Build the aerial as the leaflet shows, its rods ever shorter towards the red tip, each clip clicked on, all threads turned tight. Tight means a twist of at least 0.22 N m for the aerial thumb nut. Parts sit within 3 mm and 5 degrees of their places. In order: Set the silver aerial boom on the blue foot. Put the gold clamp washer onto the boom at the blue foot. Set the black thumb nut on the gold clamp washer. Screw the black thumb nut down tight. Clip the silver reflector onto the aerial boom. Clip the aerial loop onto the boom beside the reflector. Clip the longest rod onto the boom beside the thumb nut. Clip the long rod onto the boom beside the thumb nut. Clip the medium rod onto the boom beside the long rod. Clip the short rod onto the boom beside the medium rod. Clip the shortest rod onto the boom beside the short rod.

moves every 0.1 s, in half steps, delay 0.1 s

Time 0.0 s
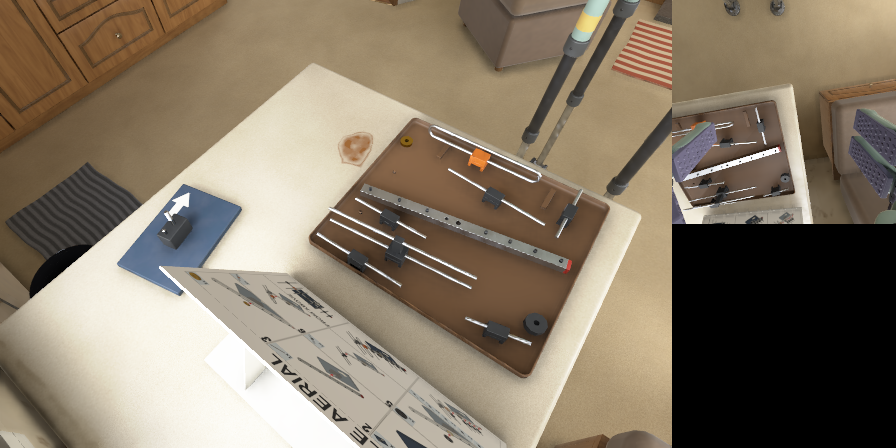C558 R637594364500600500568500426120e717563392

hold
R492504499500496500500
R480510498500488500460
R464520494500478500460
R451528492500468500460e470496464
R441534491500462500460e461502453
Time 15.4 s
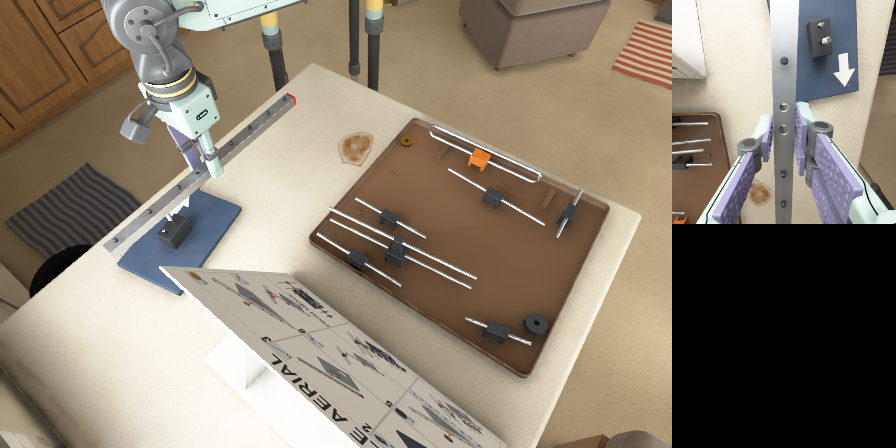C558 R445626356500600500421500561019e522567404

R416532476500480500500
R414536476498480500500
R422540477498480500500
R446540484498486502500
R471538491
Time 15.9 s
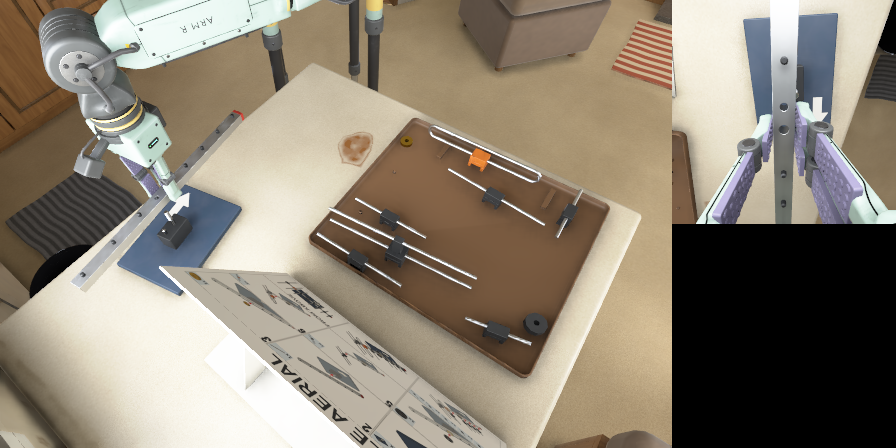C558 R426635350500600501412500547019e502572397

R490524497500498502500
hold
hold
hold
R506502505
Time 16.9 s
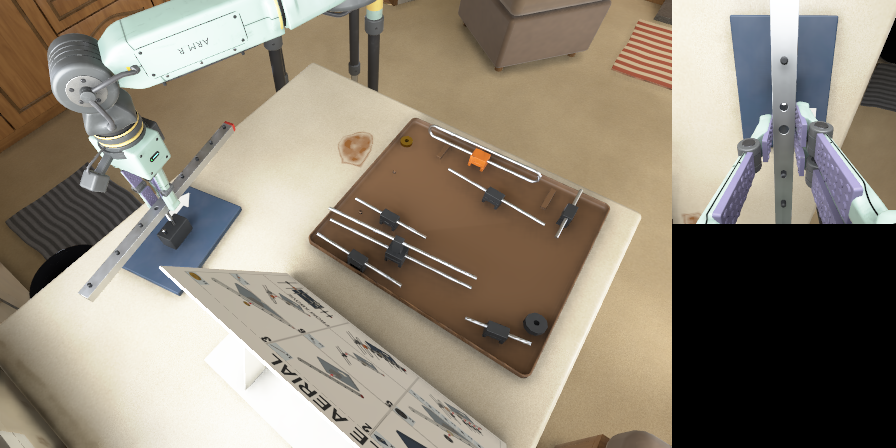C558 R424642351499600500410499544019e502575396

hold
hold
R502500504
R503500506500498500500
hold
R502498502
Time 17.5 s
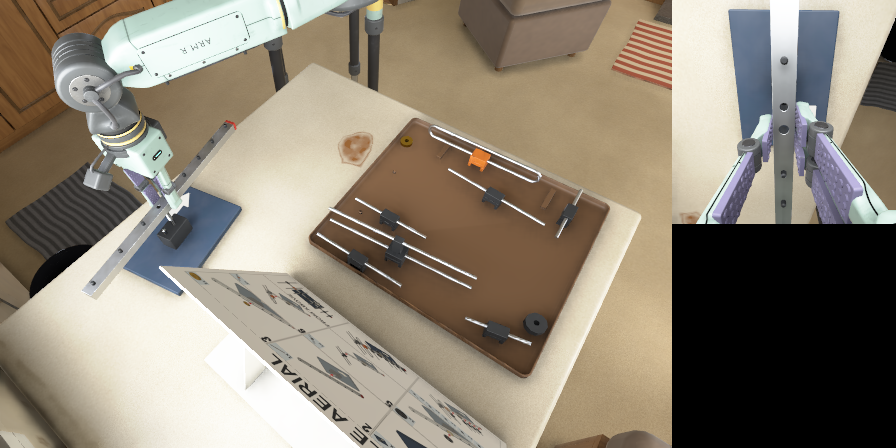C558 R424642352499600500410499543019e503575396

hold
hold
R500504500
R500510498500502500500
R500514500
R500512500
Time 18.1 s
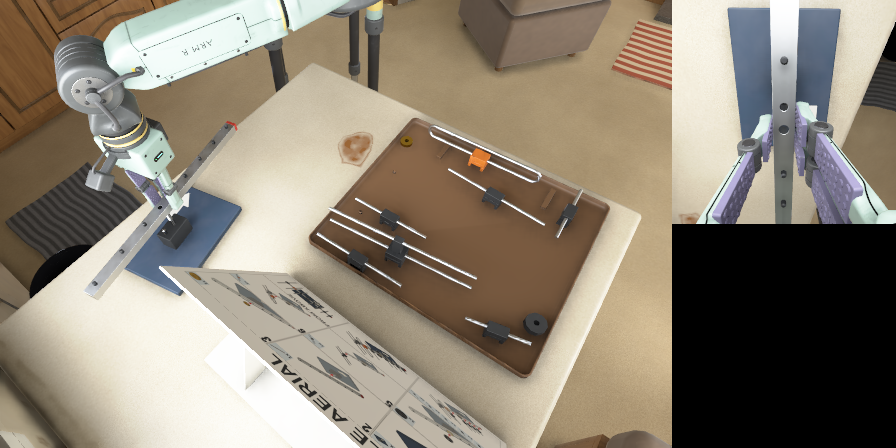C558 R424644352499600501410499543019e503575396

hold
hold
R500506500
R498504500
R500504498
hold
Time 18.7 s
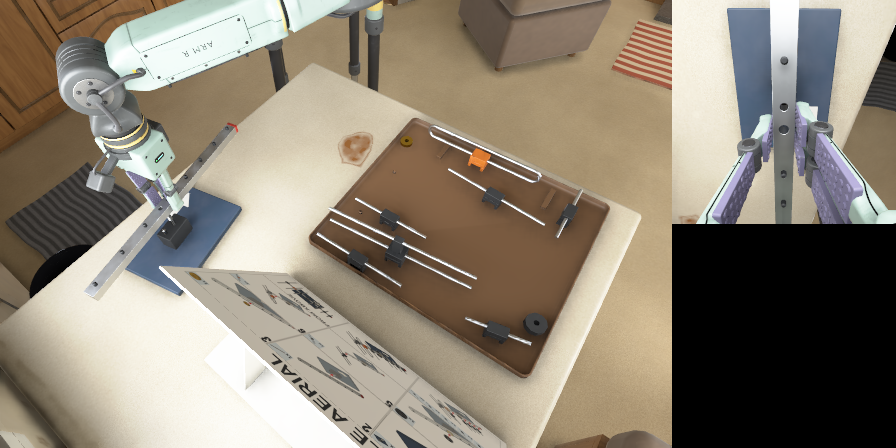C558 R424644352499600500410499544019e503576396

hold
R502504500
hold
R504504502
hold
R502504502
R500504502
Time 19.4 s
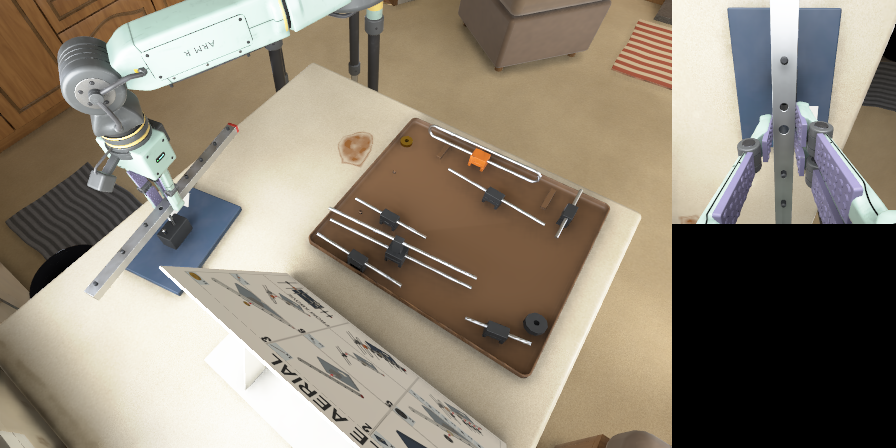C558 R425644353499600500410499544019e504576396

hold
R498504502
hold
R496504502
R496504500
R498504498
hold
R502504498
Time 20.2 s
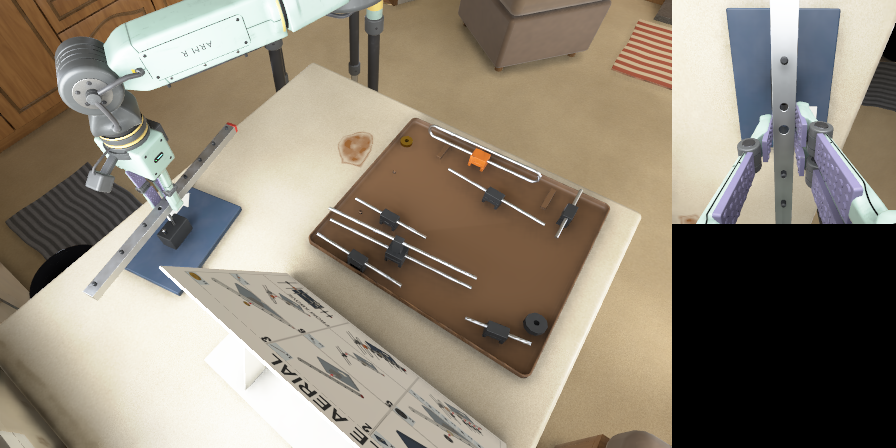C558 R424644352499600500410499544019e503576396

hold
R502506500
hold
R502508502
hold
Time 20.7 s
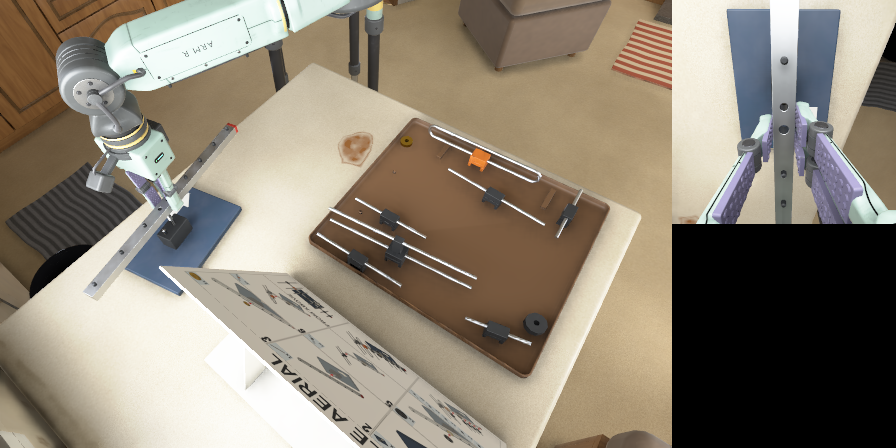C558 R424644352499600500410499544019e504576396

hold
R500506500
R498504498
R500504498
R502504498
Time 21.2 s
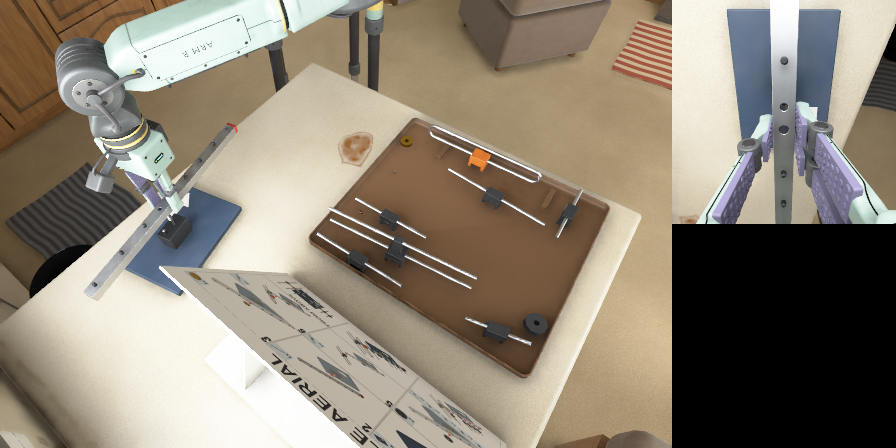C558 R424644352499600500410499544019e503576396

R504504498
R506504501
hold
R504504504
R502504504
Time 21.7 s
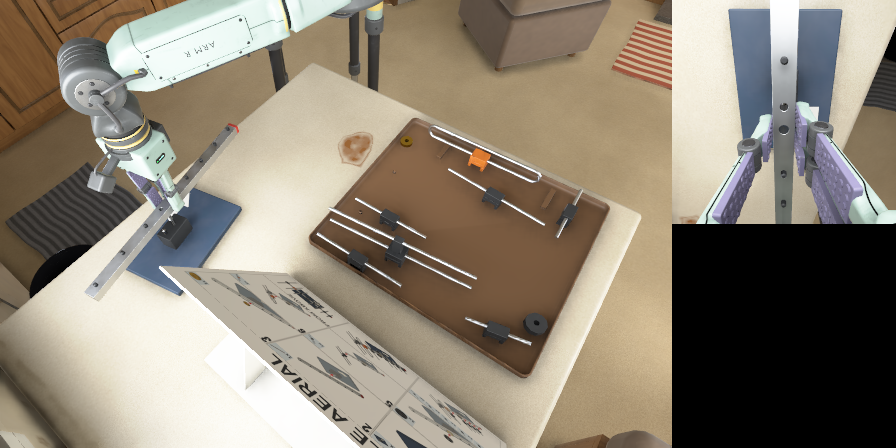C558 R425644352499600500410499544019e504576396

R500504504
R498504504
hold
R496504504
R496504502
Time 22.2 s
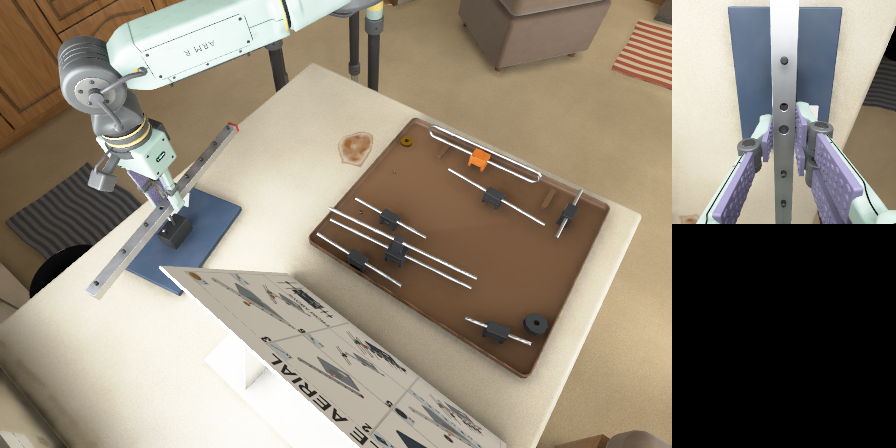C558 R425644353499600500410499543019e504575396

R496504500
R496504498
R498504496
hold
R502504496
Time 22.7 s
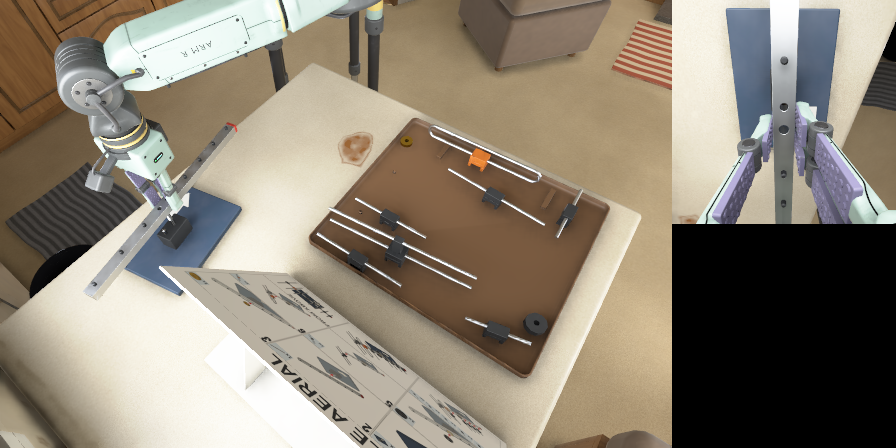C558 R424644352499600500410499544019e503576396

hold
R502506500
R502508502
hold
hold
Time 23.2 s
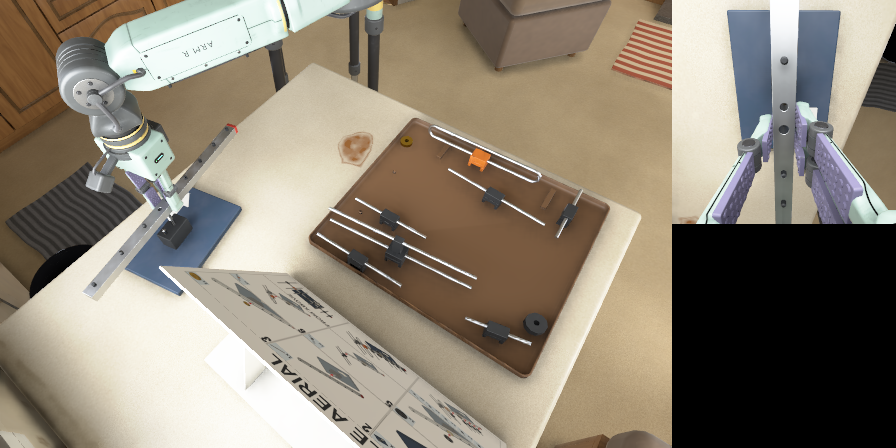C558 R424644352499600500410499544019e503576396

R500506500
R498504500
R500504498
R502504498
R504504498
R506504501
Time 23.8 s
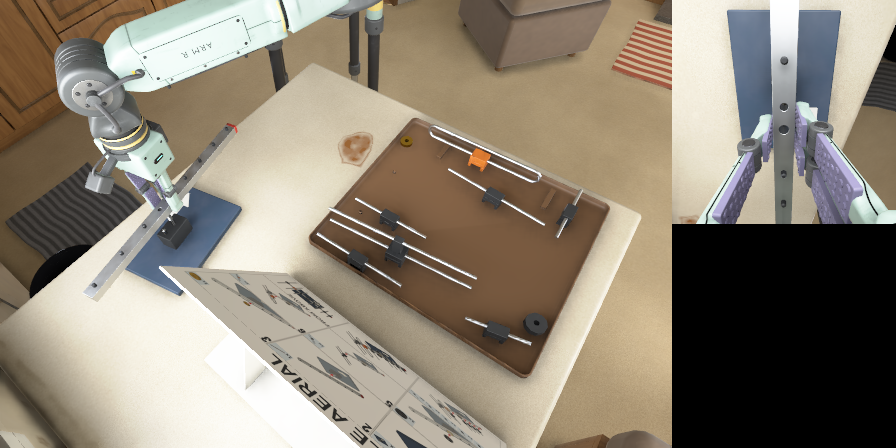C558 R424644352499600500410499544019e503576396

R506504503
R506504505
R501502506
R499502506
R498502504
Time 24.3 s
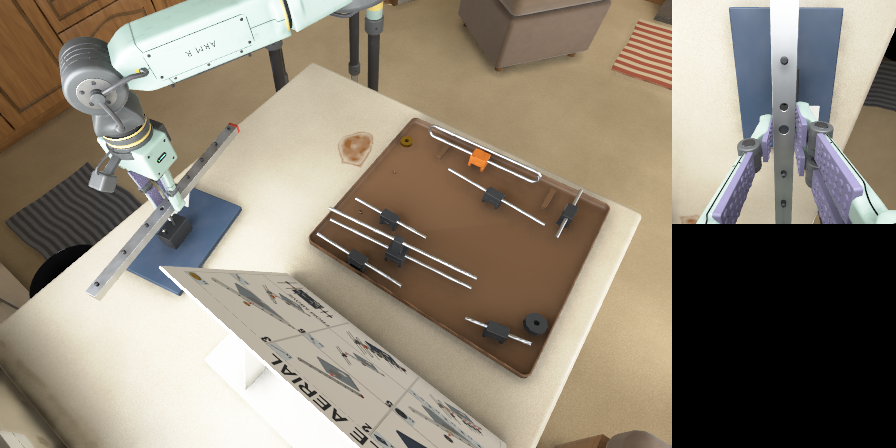C558 R425644353499600500410499544019e504575396

R496502504
R494502501
R494504499
R496504498
R496504496
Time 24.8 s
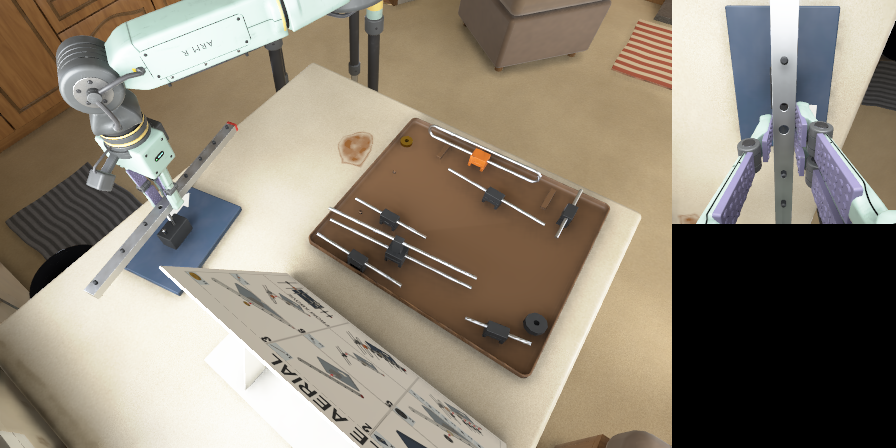C558 R424644353499600500410499544019e503575396

R499504494
R501504494
R503504494
R504504496
R504506500
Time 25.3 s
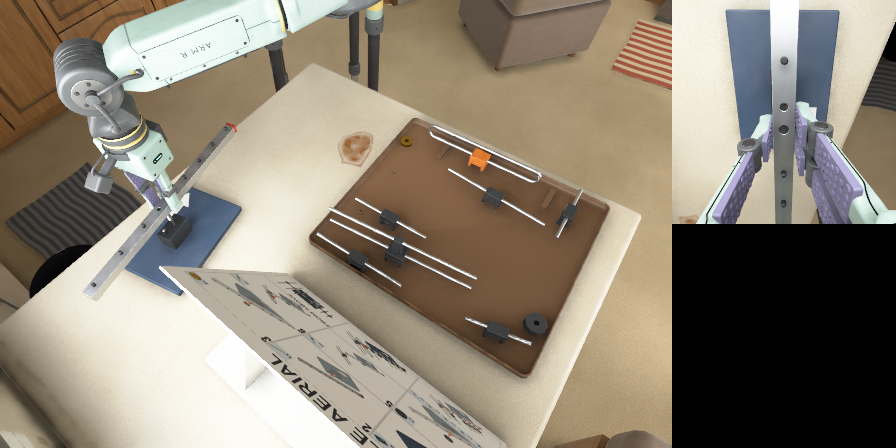C558 R424644352499600500410499544019e503576396

R504508504
R504508504500500498500
hold
hold
R500496498
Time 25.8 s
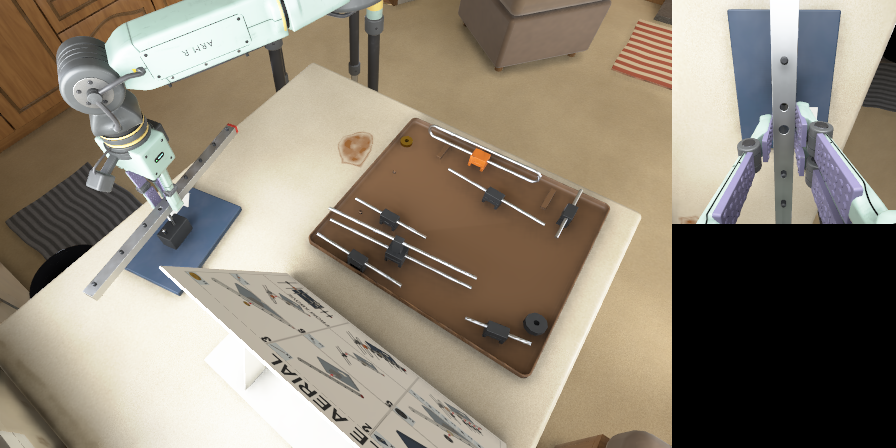C558 R424644352499600499410500544019e504575396

R497486494
R492486483
R488494479
R492502483
hold
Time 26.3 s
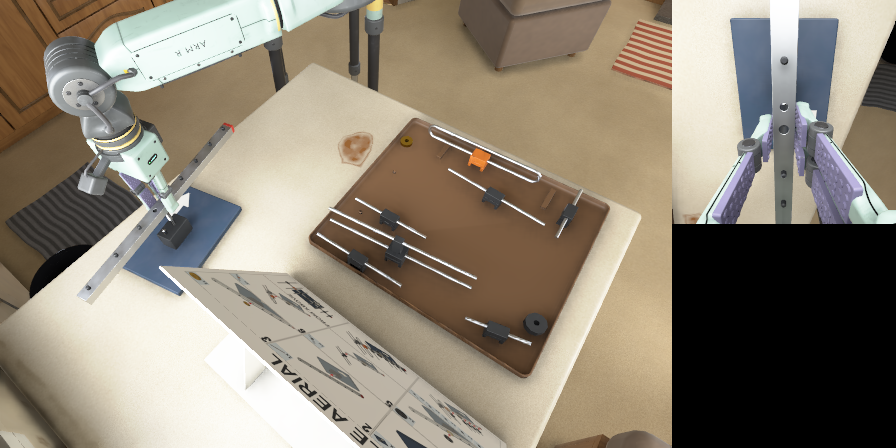C558 R423642350500600501410500544019e500576396

hold
hold
R498504500
R498508500
R498510500
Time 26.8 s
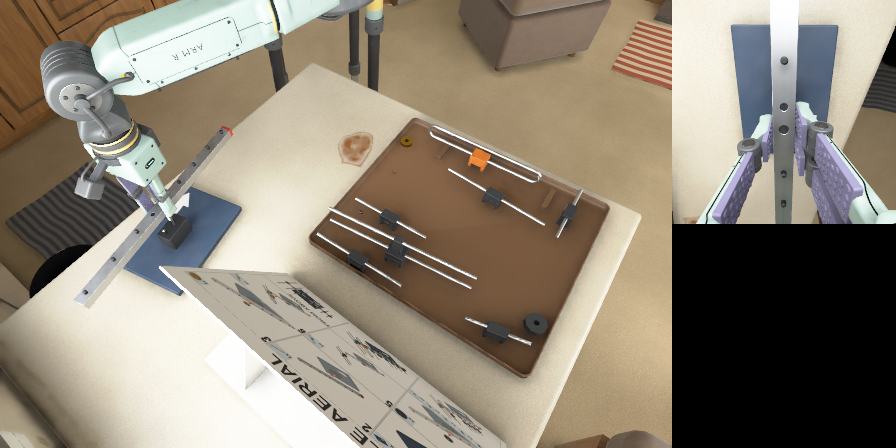C558 R422643349500600500410500544019e500576396

R500510500
hold
hold
hold
R500512500
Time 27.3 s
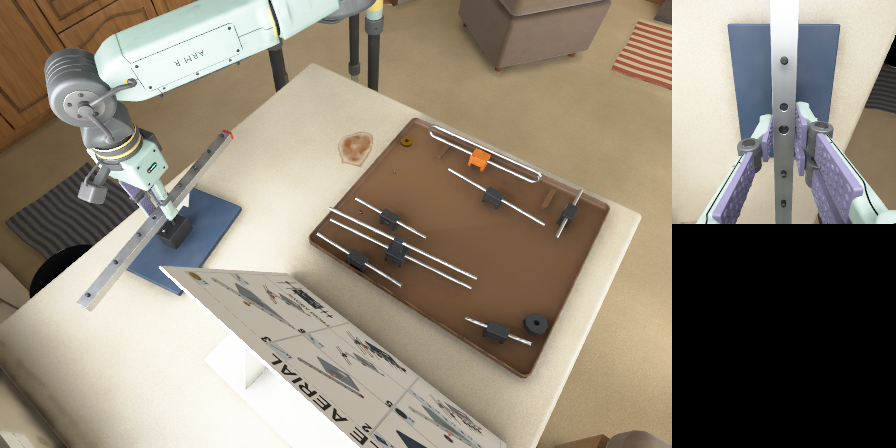C558 R422645349500600500410500544019e500577395

R500526500
R500532500
R500530500
R500524500
R500520500
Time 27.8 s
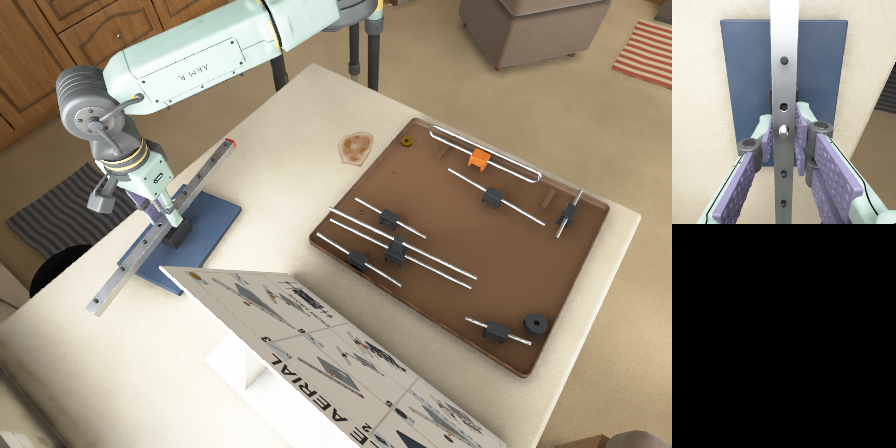C558 R422651349500600500410500544019e499580395

R500512500
hold
hold
R500500500500498500512
hold
R500500500500500500500
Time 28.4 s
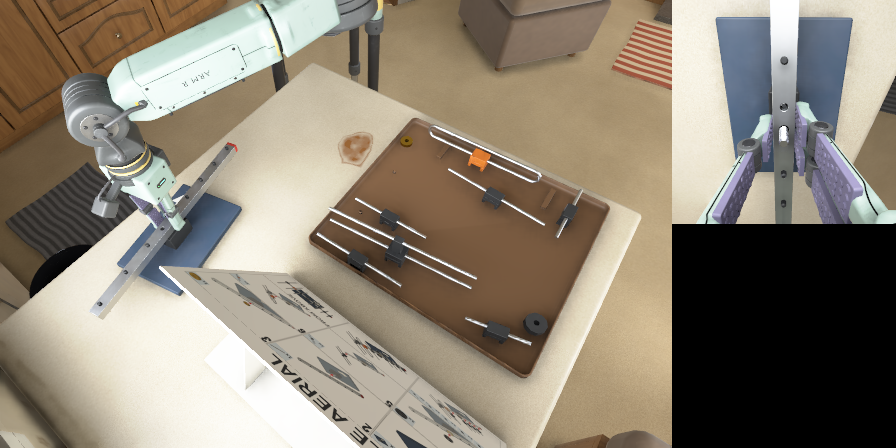C558 R422653349500600500410500543020e499581394

hold
R500496500
R500478500
R502454502
R511424507500496500500
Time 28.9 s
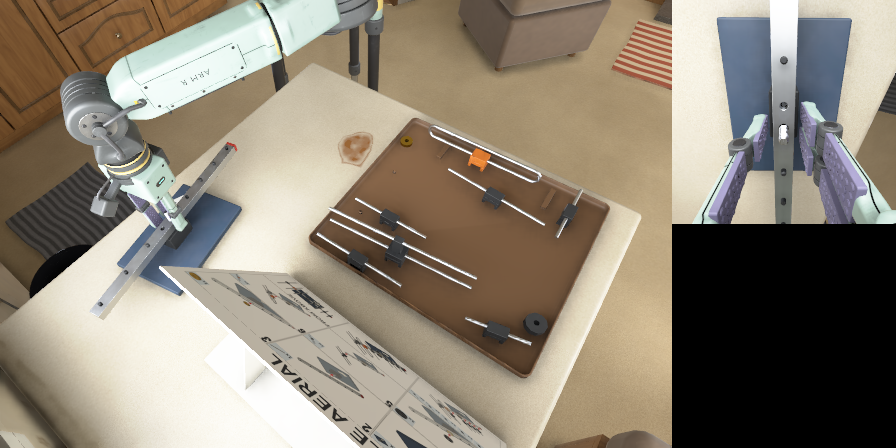C558 R422652349500600500410500543032e499580395

R527406513500488500507
R551416526500478500500
R574438537500470500500
R587468544500464498500
R595490547500462498500e599496532
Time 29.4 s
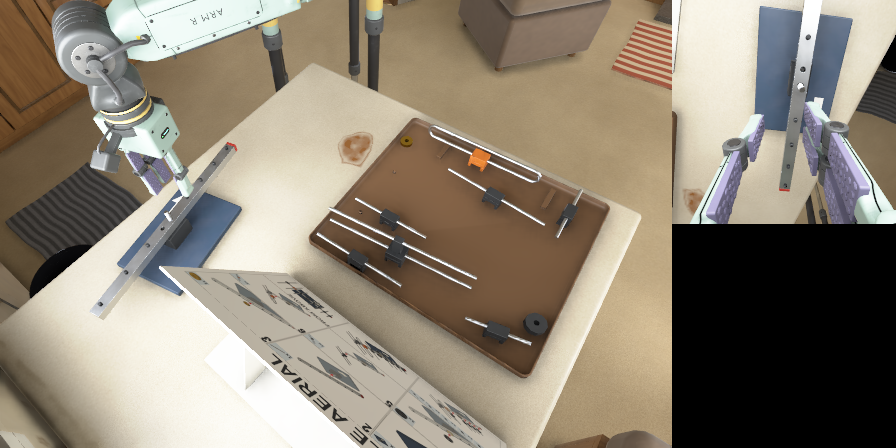C558 R432632354499600499405500530039e510568399

R595508549502460500500e601512534
R595516547502460500500e596506541
R593520547502460500500
R593520547502462500500
R593520547502462500500e586510558
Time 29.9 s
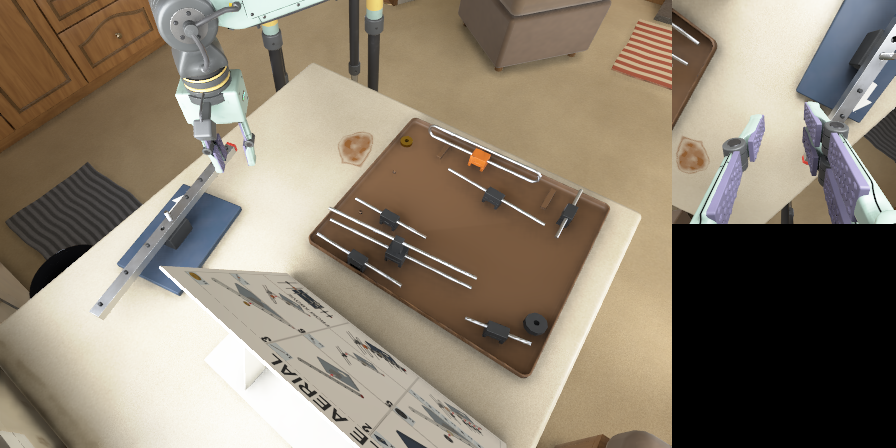C558 R457633366500600499400500495039e536567410

R597520549502460498500e588528560
R595520549502462498500e579526564
R593522547502462500500e574508575
R593522547500460500500e567498582
R593520547500462500500e559498585
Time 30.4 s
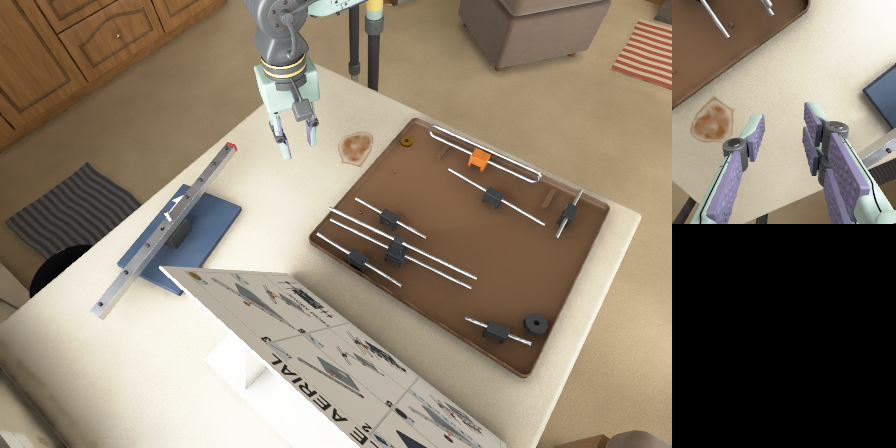C558 R481638379500600499408499461039e558570428

R593518549502462500500e554502589
R595520549502462498500e552502595
R593520547502462498500
R593520547500462500500
R591520547500462500500
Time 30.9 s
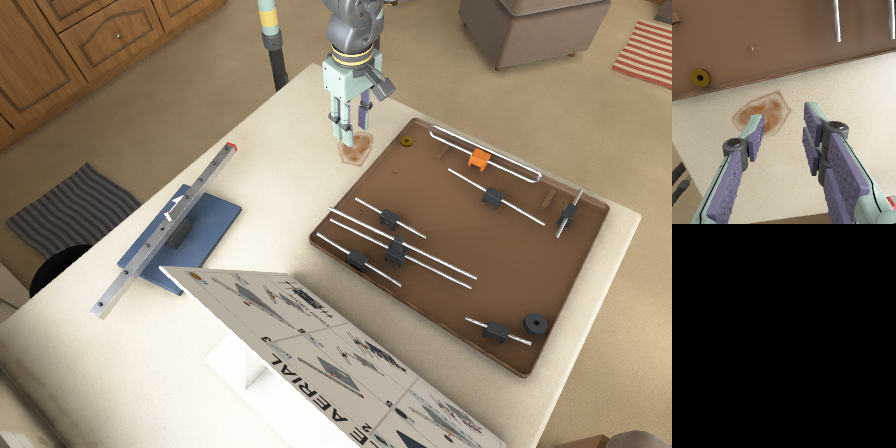C558 R506643391500600500427500431039e572571452

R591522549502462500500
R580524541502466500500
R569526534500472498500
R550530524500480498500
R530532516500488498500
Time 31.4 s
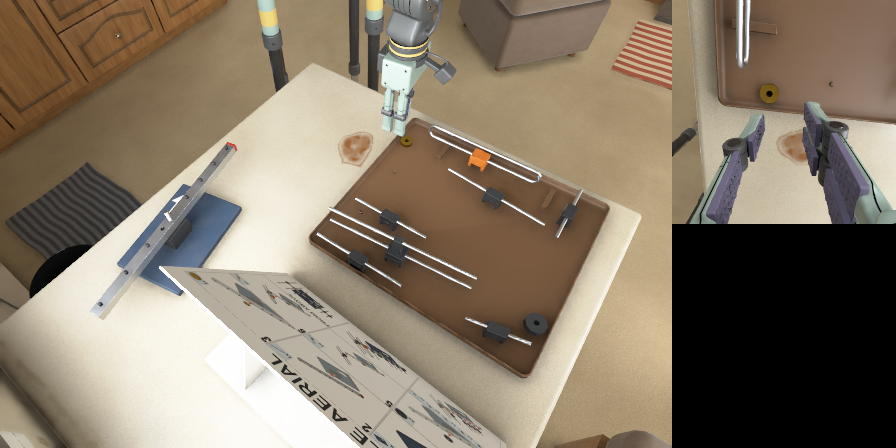C558 R528649402500600499452499412039e578572476

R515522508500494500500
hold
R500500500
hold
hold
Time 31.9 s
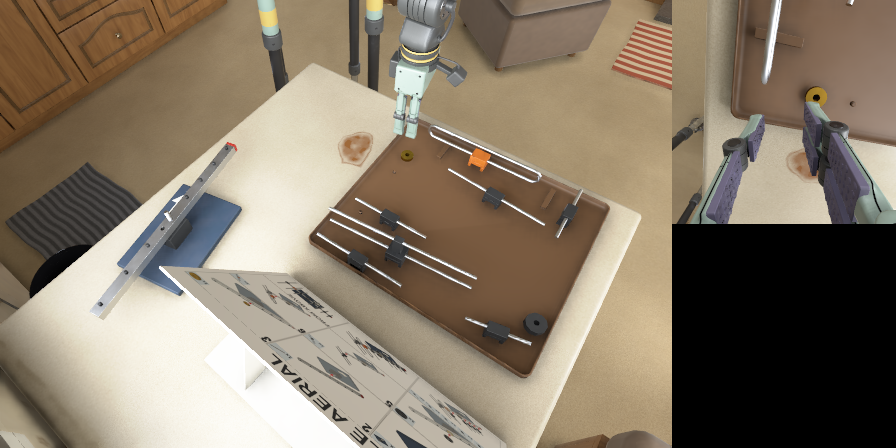C558 R532654405500600499457499410039e579574480

hold
R500496486
R498494468
R496490447
R495488437e495504441
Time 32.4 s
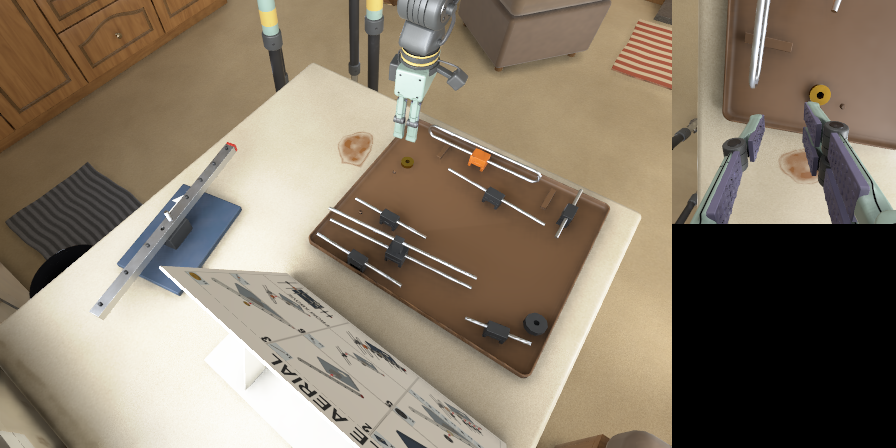C558 R532653400500600500457500410039e579574477

R496488443e494506447
R497492457
R499496478
hold
R500500500
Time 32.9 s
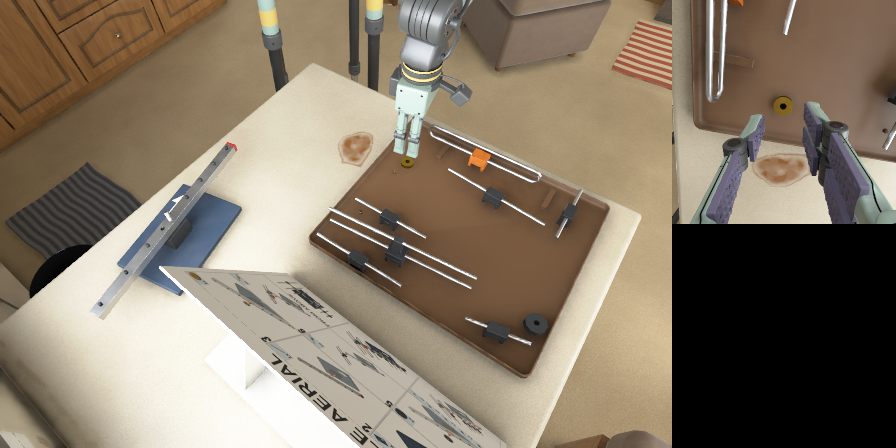C558 R531651389500600500457500410039e577575466

hold
R500502500
R500516500
R500532502
R500548502
R502554500
R500550500
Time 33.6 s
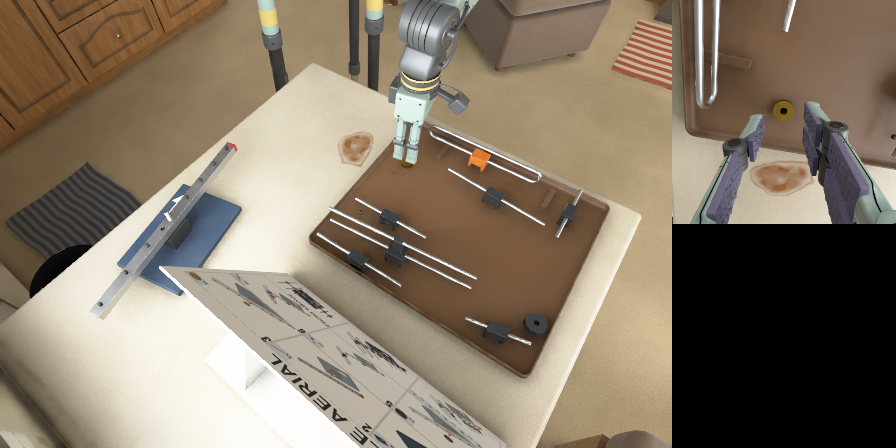C558 R531657389500600500457500410039e578577465

R500538500
R500520500
hold
R500506500500500498476
R500506500
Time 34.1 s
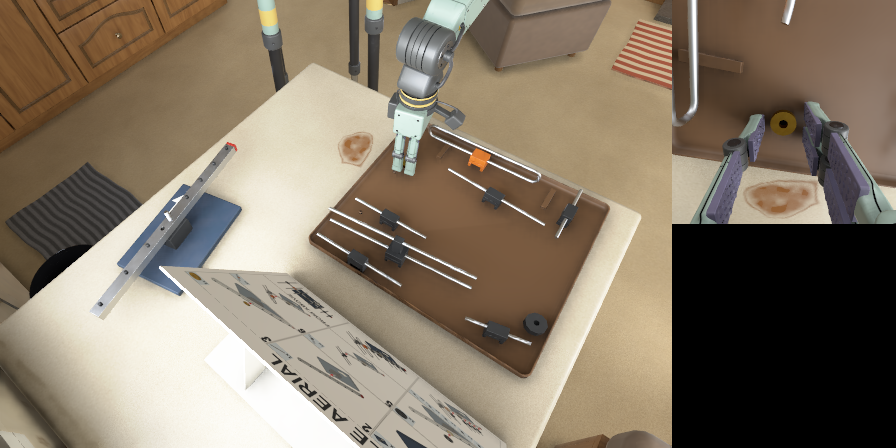C558 R531664389499600499457499410039e578581464

R502506502502500498500
hold
hold
hold
hold
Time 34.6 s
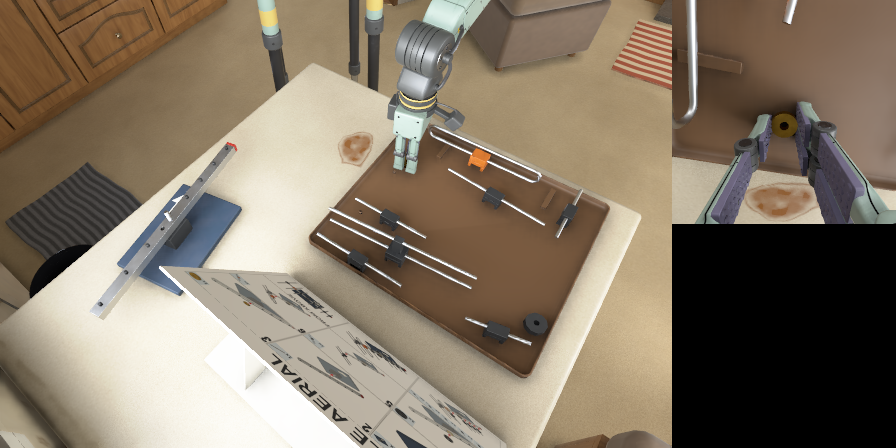C558 R531665390500600500457500410024e578581464

hold
hold
hold
R500480500
R494458499
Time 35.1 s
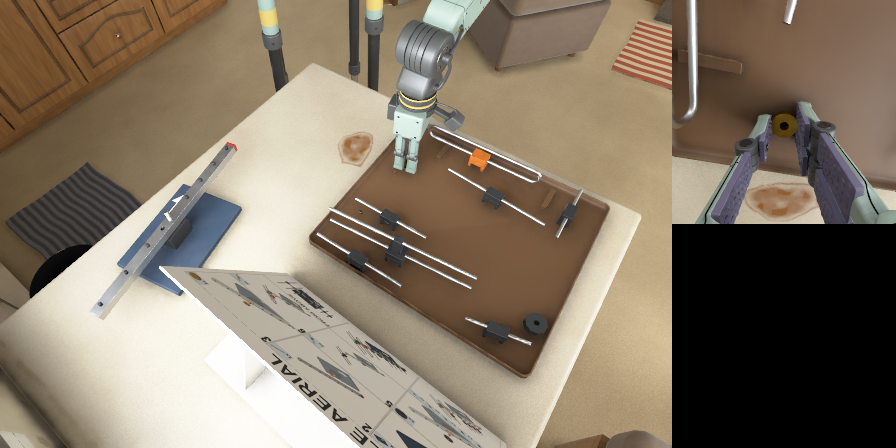C558 R531665390500600500457500410023e578581463

R470442499
R442436497
R420440497
R410448496
R406456495
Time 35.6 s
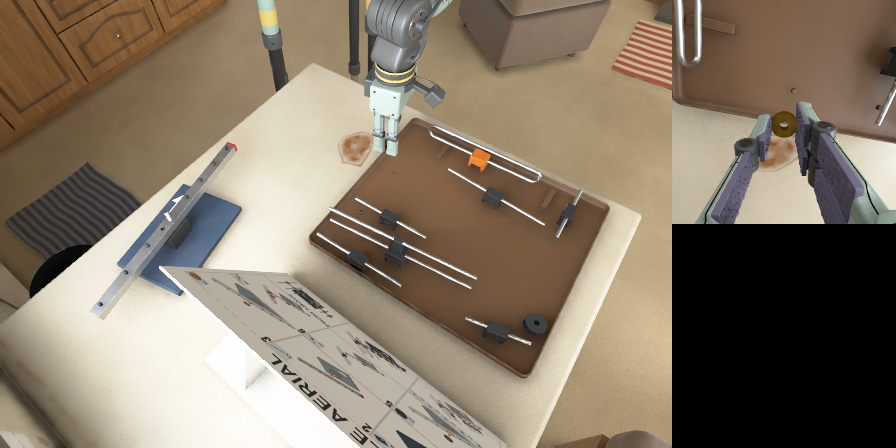C558 R518650389501600500457500410023e575573459

R402460495e469482436
R402462495
R400462496
R400464496e462506425
R398462494e457514421
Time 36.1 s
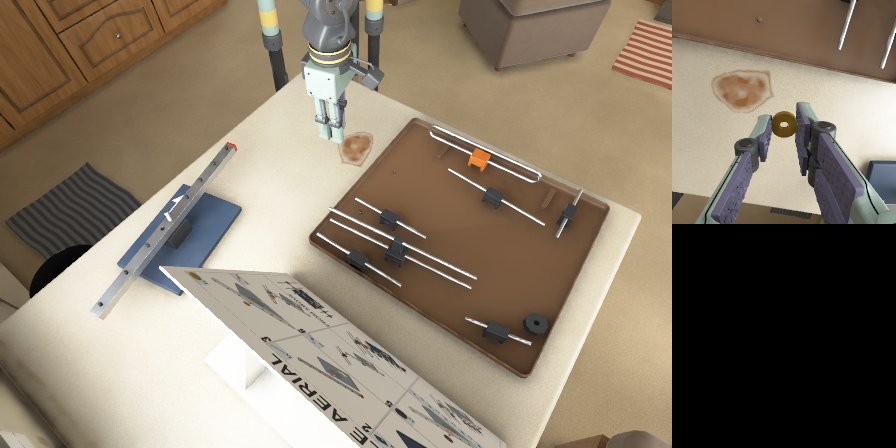C558 R493639388501600500457500410023e566566442

R400464494
R400462494
R402464497e437496432
R410466496e441516435
R426474495e449510450
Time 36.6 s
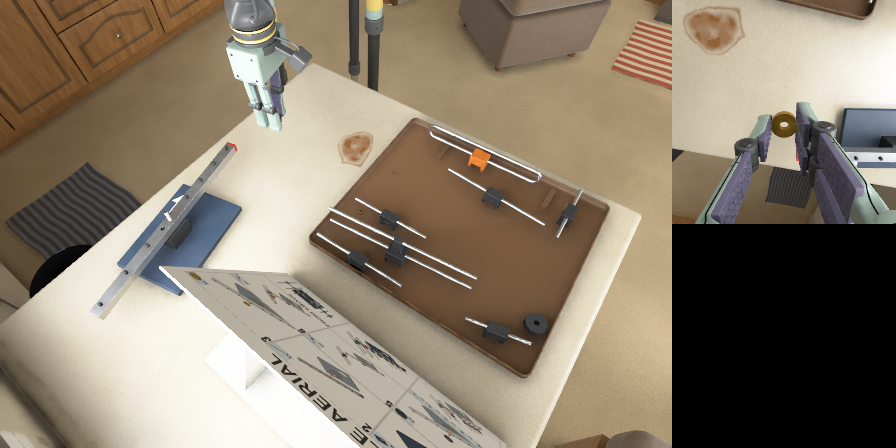C558 R467629387501600500457500410023e551566423

R444480498
R472488499
hold
hold
hold
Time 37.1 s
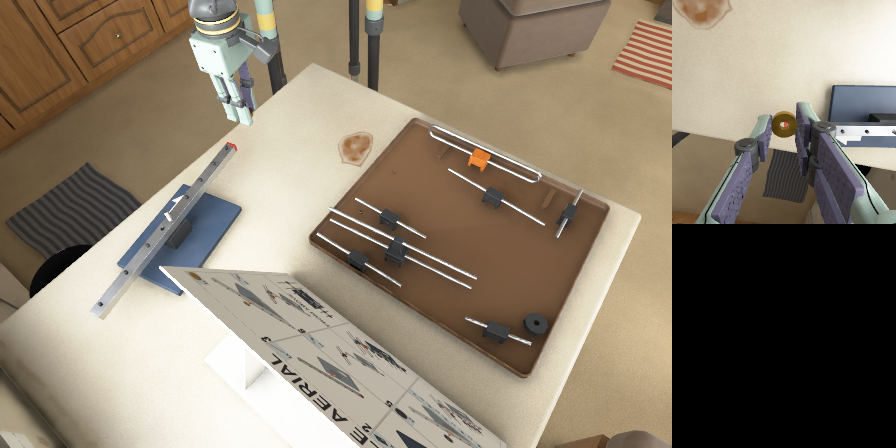C558 R457626386500600500457500410023e542566415

B501500500
B508495503
R500502500 B520487508
B533479514
B543474518
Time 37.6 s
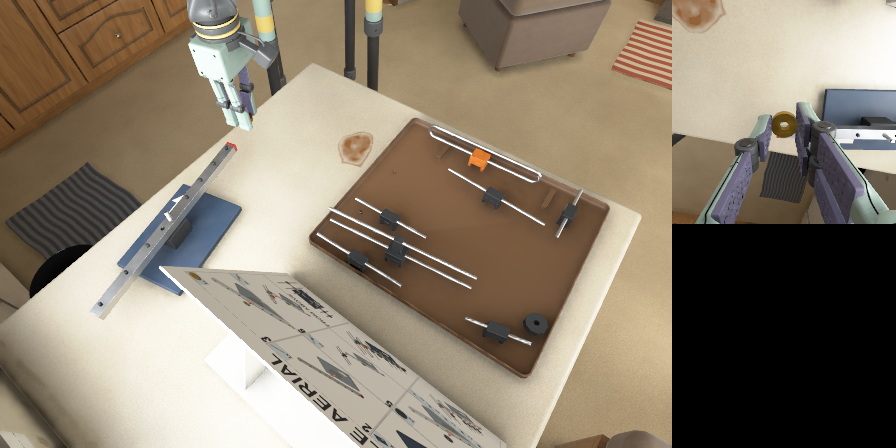C558 R457625381500600499459500409023e542566412

B546472519
B544473518
B534479514
B521487509
hold
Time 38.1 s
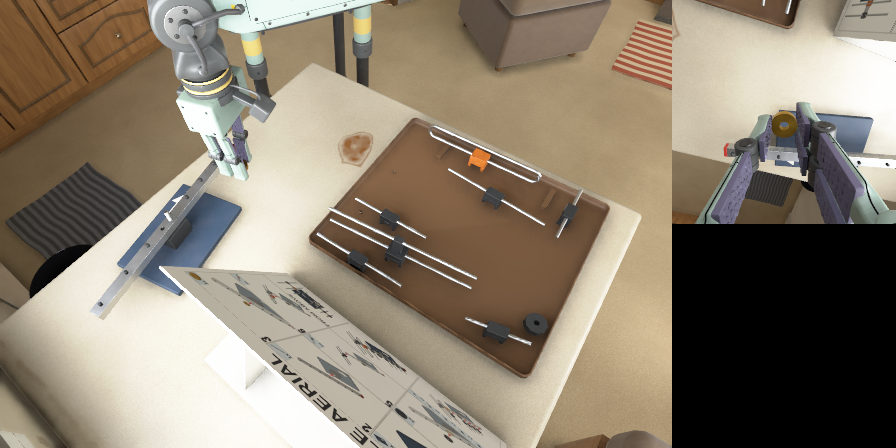C558 R458626356500600501464501407023e541566392

hold
hold
hold
hold
hold
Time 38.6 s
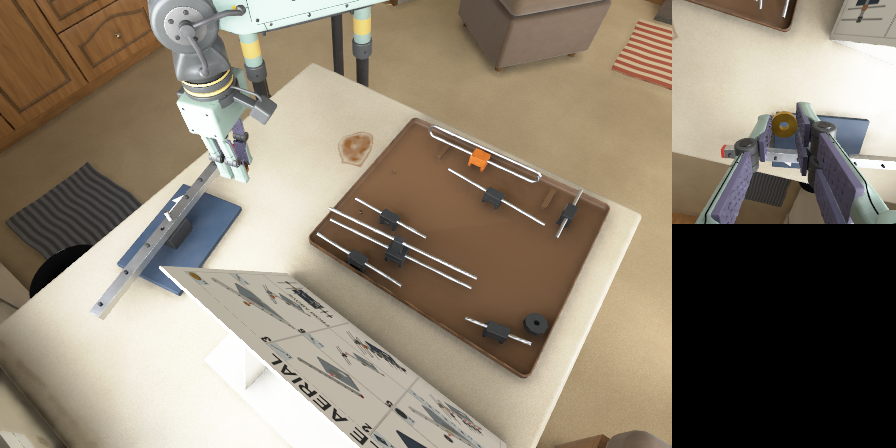C558 R458626355500600500464500407023e541566391

R480504498
R459512491
R431520486
R411526484
R401530483
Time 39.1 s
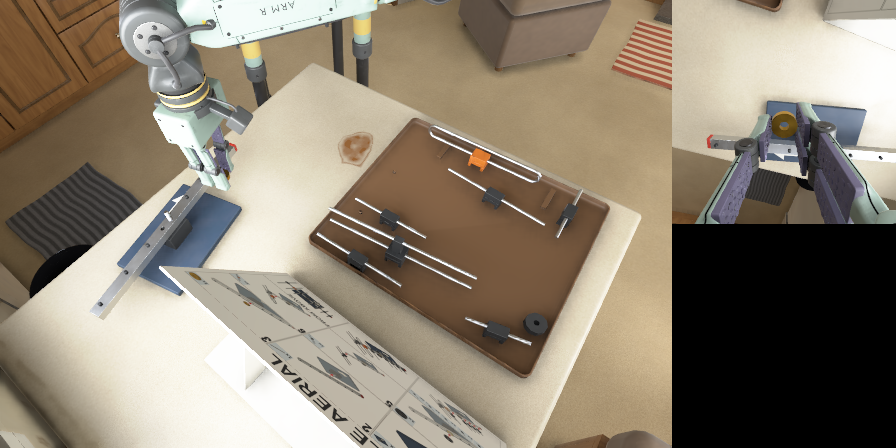C558 R448629353501600501464501407023e535566386

R402532481
R410534482e421524455
R421534485
R447536490
R470536495
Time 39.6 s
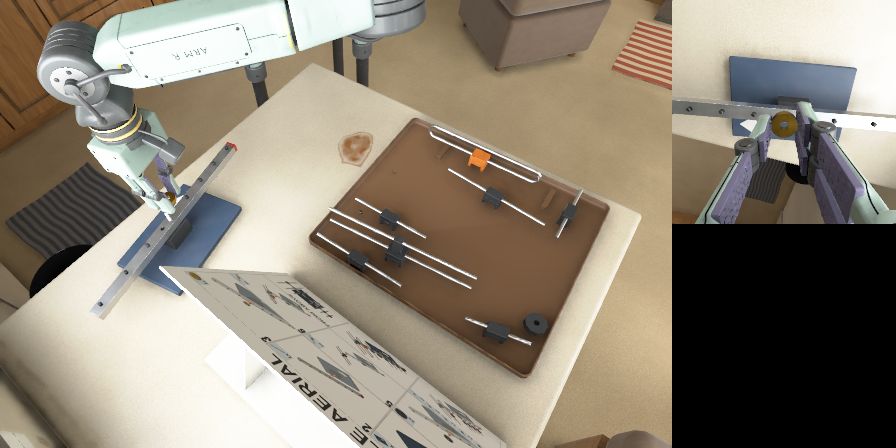C558 R425638349501600501464501407023e513570373

R488524499
hold
hold
hold
R502506498
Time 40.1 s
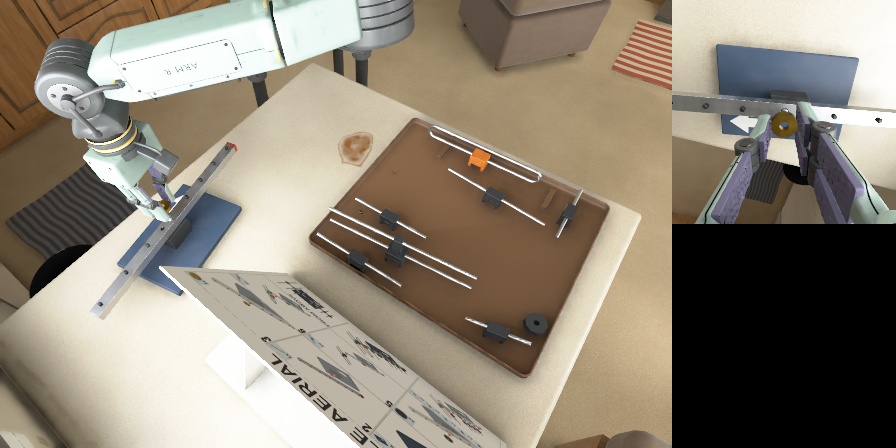C558 R422642349500600500464500407023e510573371

R502512498
R502516500
R500514500
hold
hold
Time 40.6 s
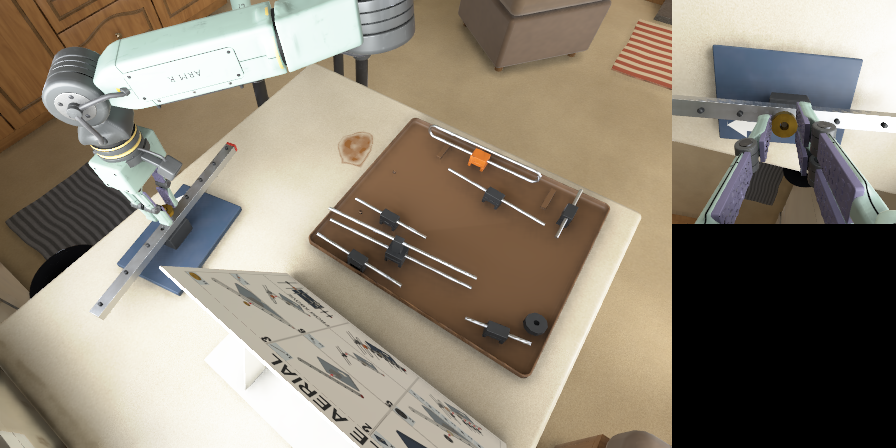C558 R423645349500600500464500407023e510574371

hold
R500508500
R500518500
R500524500
R500520500
hold
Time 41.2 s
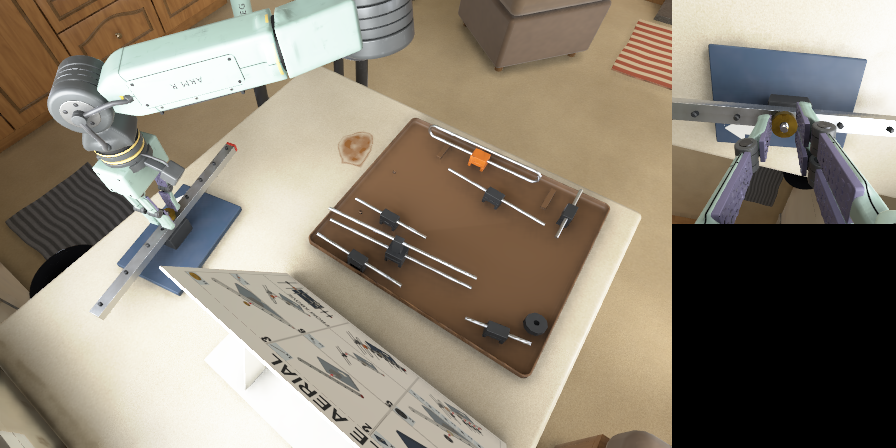C558 R423648349500600500464500407023e510575370

R500504500
hold
hold
R500498500500500500514
hold
hold
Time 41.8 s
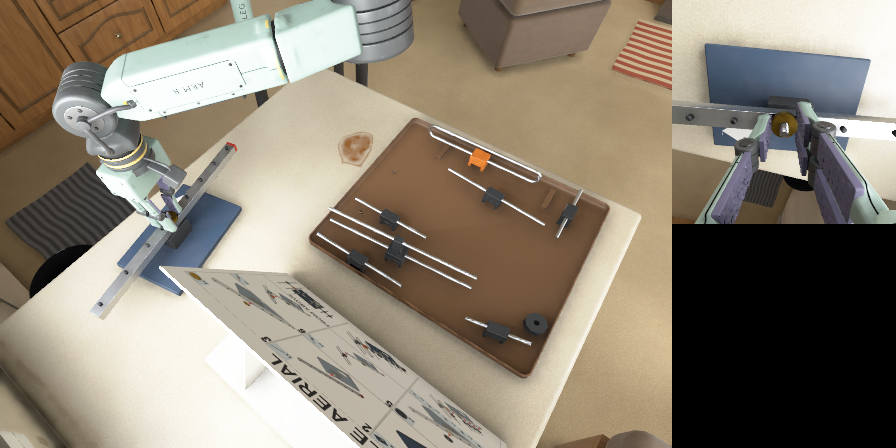C558 R423649349500600500464500407024e510576370

hold
R500498500
R500480500
R504458498
R529440491500502500500
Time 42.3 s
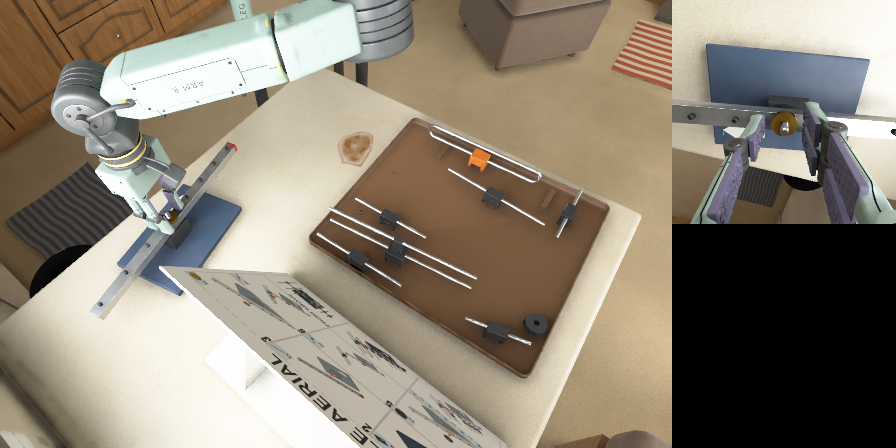C558 R423648349500600500464500407037e510575370

R560440483500506500500
R586456474500510500500
R598478471500510500500
R606494468500510500500
R608502468502510500500e576518537
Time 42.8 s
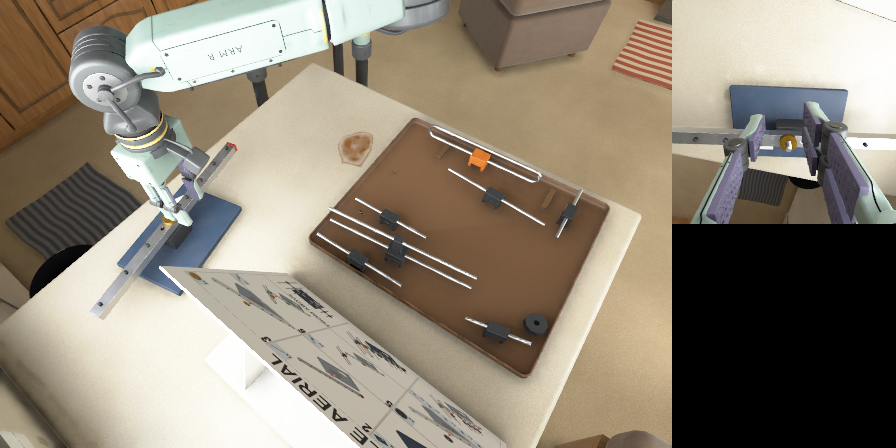C558 R439636344500600500459500409037e523570377

R606508470502510500500
R606512468500510498500
R604510468500512498500
R606510468500512498500
R604512470500510500500
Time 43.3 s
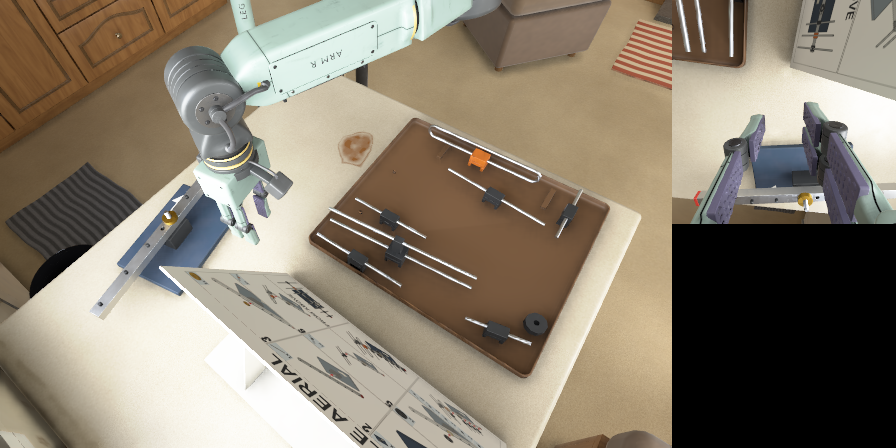C558 R467637335500600500450500413037e541574387

R606512468500510500500
R606510468500510500500
R606510468498510498500
R608512468498510498500
R606512468500510498500
